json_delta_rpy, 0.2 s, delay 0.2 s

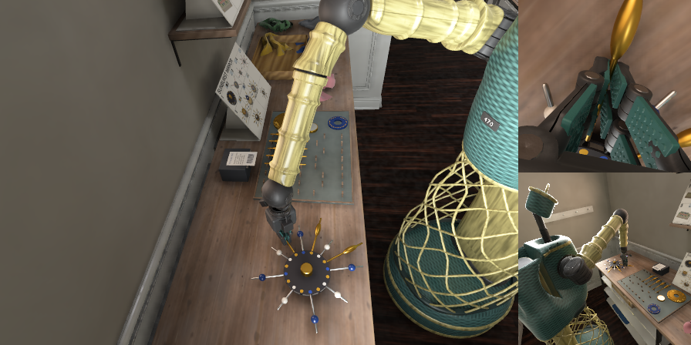R 793 1 40, 0 0 -100, -97 -25 0, 4. Camera 869 554 966, -4 -68 -73, -97 20 -13

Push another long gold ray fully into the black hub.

{"arm": {"position": {"x": -1.3, "y": 6.2, "z": -0.2}, "grip": 0.00}}
